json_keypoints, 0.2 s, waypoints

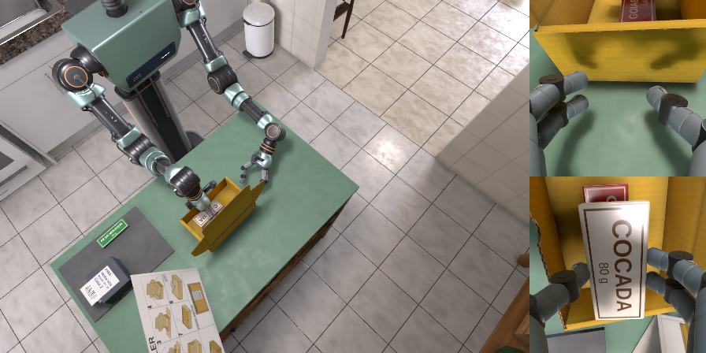R 592 -240 111, 17 0 -98, 98 -3 17, 45, tips 0 -32 146, 12 31 147, -12 30 146. L 614 -37 45, 12 -85 -52, -99 -4 -16, 50, tips 0 34 146, 12 -33 146, -12 -34 147. Base. Camera 1003 -370 1251, -27 30 -91, 76 65 -1
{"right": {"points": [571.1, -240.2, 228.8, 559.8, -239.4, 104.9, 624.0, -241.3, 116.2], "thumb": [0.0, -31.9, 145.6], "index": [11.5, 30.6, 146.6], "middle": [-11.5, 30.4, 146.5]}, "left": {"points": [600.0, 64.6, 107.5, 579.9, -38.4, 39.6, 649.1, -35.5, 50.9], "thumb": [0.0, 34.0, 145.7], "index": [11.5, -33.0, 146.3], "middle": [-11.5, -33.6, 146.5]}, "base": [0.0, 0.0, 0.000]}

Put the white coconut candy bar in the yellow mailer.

{"right": {"points": [588.3, -229.9, 191.0, 572.6, -229.3, 69.3, 623.2, -230.4, 73.4], "thumb": [0.0, -21.2, 143.5], "index": [11.5, 22.1, 144.7], "middle": [-11.5, 22.0, 144.7]}, "left": {"points": [600.0, 65.0, 107.6, 579.9, -37.9, 39.6, 649.0, -35.1, 51.0], "thumb": [0.0, 33.9, 146.1], "index": [11.5, -32.8, 146.3], "middle": [-11.5, -33.9, 146.6]}, "base": [0.0, -0.1, 0.000]}
